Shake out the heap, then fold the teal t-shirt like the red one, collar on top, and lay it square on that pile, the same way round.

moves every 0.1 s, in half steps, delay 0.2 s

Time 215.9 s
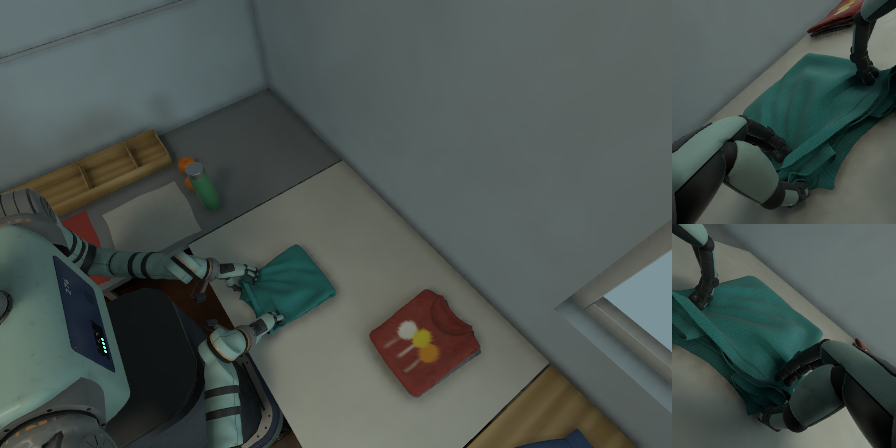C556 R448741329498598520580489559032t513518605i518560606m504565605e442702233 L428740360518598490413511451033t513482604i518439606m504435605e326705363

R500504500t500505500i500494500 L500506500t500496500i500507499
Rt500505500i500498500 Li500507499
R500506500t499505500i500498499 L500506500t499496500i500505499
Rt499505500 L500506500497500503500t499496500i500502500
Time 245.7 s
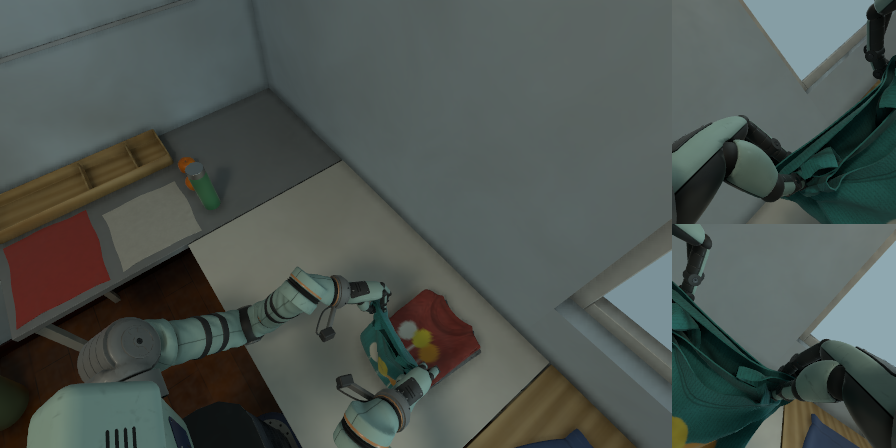C556 R535688287518594529584470545003t512541604i519553606m504560605e533690203 L522688323539592496413535466003t513475605i519460605m503458605e440714322

R520508513500496500500 L514508510
R520508511500496500500 L514508510500496500500
R522508511500496500500 L514508510498496501500
R521508513 L514510510500496502500
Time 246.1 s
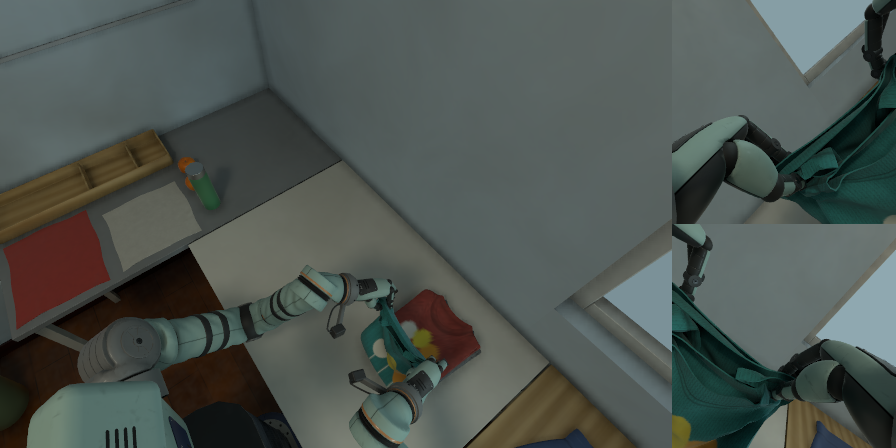C556 R540690290517594530583470548003t512541604i519553606m504560605e534689202 L525691325538593497413534464003t513475605i519460605m503458605e441714323

R520506513500498500500 L512508509500496500500
R511502507 L507504506500498500500
hold
hold
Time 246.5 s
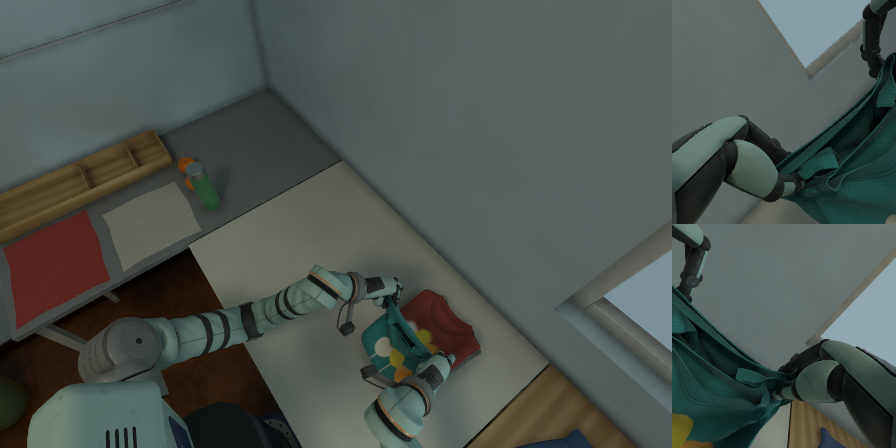C556 R545693293516594530582471550003t512541604i519553606m504560605e534689202 L529693327537593497414533461003t513475605i519460605m503458605e441713323

hold
hold
hold
R509502506500498502500 L509502506
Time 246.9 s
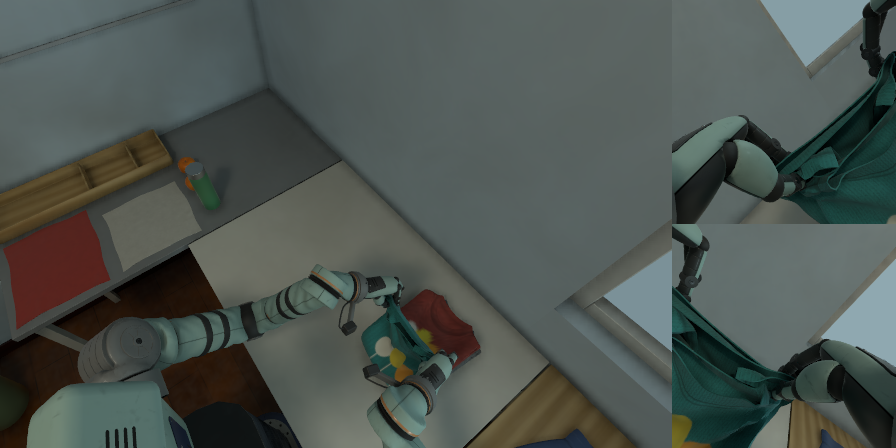C556 R545693293516594530582470550003t512541604i519553606m504560605e534689202 L529693327537593497414533461003t513475605i519460605m503458605e441713323

R520508513 L518506512500498502500
R525510516500498500500 L521508513
R525508516500496500500 L521508513500498502500
R523508516 L519508515498496501500
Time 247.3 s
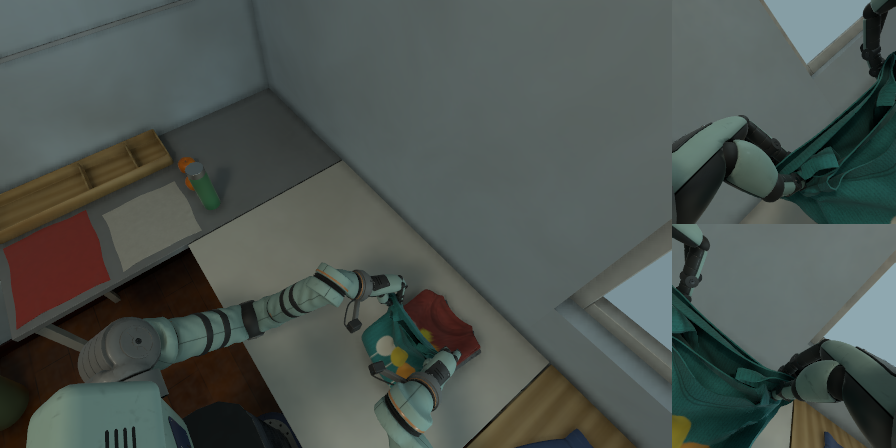C556 R549695296515594529581471551003t512541604i519553606m504560605e534688202 L532695330535593497414531460003t513475605i519460605m503458605e442712324

R523508514500498502500 L518508512
R525508514500498502500 L520508513500498502500
R525508516500498500500 L521508515500498502500
R523508516500498500500 L521508513500498502500
